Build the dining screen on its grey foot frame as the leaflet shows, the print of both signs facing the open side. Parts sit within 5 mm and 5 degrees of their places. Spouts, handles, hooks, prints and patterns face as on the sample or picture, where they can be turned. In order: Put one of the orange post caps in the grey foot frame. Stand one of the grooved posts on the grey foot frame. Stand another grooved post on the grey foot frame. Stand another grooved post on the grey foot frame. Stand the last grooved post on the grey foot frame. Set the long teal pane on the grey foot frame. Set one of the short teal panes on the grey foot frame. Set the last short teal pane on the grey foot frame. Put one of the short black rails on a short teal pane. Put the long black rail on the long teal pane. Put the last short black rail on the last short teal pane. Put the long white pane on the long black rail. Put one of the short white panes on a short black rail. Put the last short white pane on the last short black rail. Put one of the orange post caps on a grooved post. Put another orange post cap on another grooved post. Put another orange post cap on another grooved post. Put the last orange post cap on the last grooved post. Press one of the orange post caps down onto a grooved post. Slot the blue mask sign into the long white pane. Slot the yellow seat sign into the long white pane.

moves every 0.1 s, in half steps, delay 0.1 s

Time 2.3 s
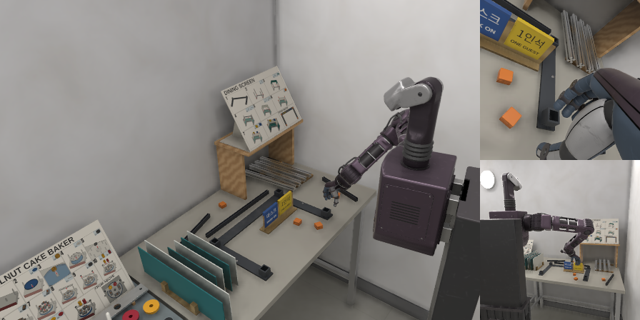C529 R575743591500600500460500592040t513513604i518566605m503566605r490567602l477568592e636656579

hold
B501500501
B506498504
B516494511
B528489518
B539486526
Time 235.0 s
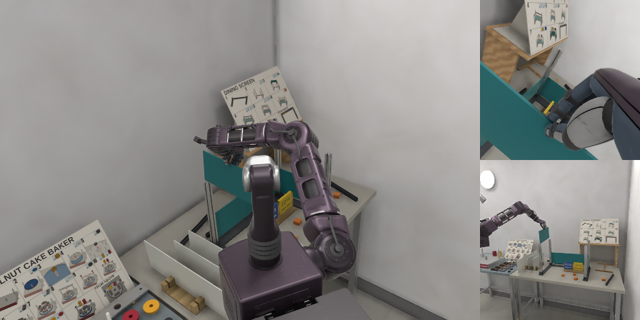C529 R477670556487596524554487583000t513534604i518545605m503544605r490543602l478541591e528620490

R503498492
R504498494
R506498494
R508498495
R508498497
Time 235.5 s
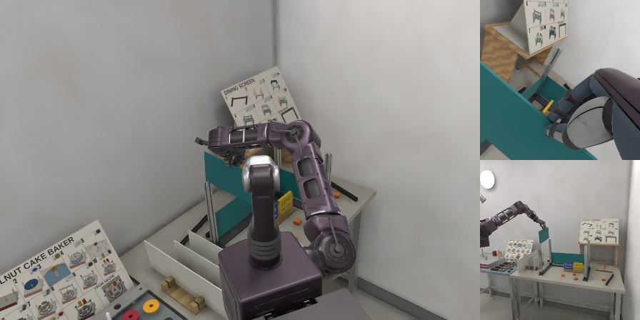C529 R478670555487596524554487583000t513534604i518545605m503544605r490543602l478541591e529619490

R508498499
R508498499
R508498499
R508498497
R506498496
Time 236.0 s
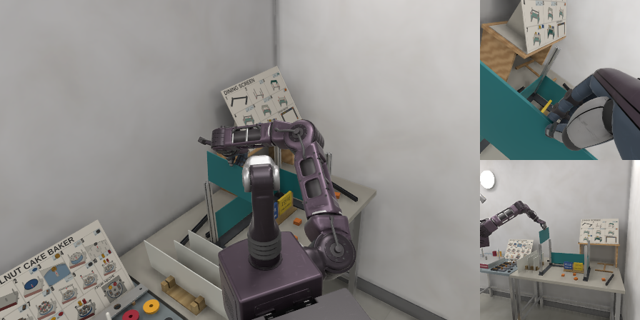C529 R481670555487596524554487583000t513534604i518545605m503544605r490543602l478541591e532619490

R504500494
R502500494498500498500
R500502494
R496504496498500496500
R494506500498500496500
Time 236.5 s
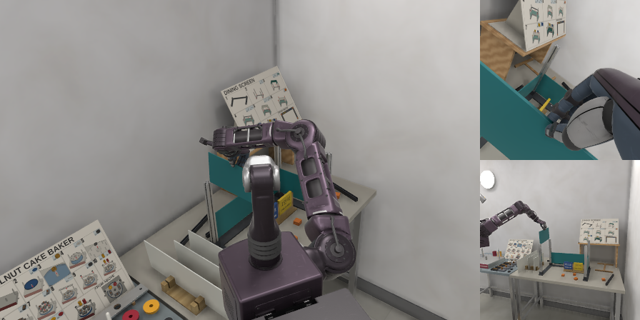C529 R482671555487597523554487583000t513534604i518545605m503544605r490543602l478541591e533619491

R492506503496500494500i498479488r500499500
R492506503496500494500
R492504501
R494502498498500498500
hold
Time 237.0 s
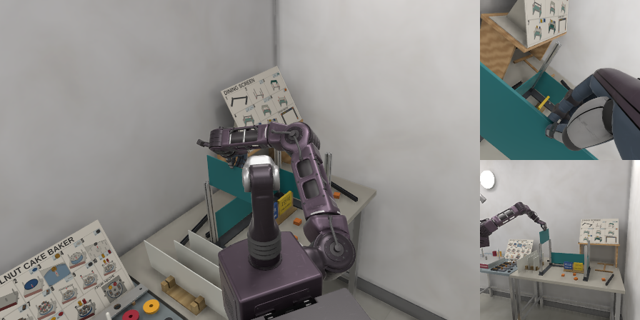C529 R480673556491598520554488584000t513534604i517545605m503544605r489543602l478541591e529621491

Ri499480489m502490495r500497499
R500498498
Rm500492496
Rm497497499r501497499
hold
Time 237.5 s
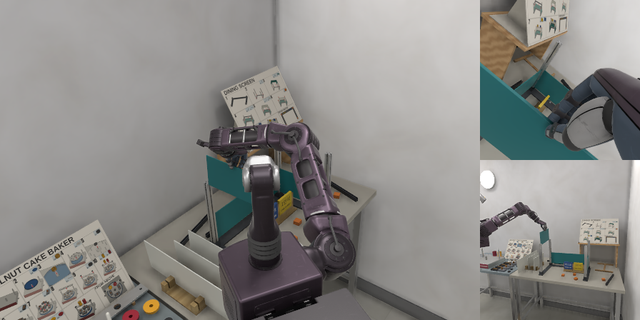C529 R480673556491598519554488584000t512534604i517545605m505544605r489543603l478541591e529622491

Rm500492496
hold
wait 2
R498498496500502498500
hold
R496498498
